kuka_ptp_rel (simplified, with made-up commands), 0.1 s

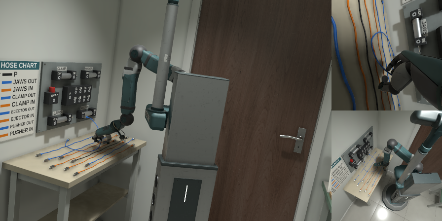R joints -57 61 122 -52 -41, 332 404 26, 50 5 -87, 3 100 7, 9, tips 17 29 106, 18 62 108, 6 44 74. Torso joints 746. Base. Camera -1550 427 602, 97 -19 -18, -17 -97 15

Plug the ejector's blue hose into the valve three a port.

GRIP(4.1)
SET_thumb({thumb_x 0.5, thumb_y 1.4, thumb_z 0.0})
SET_index({index_x 0.7, index_y -1.6, index_z 0.1})
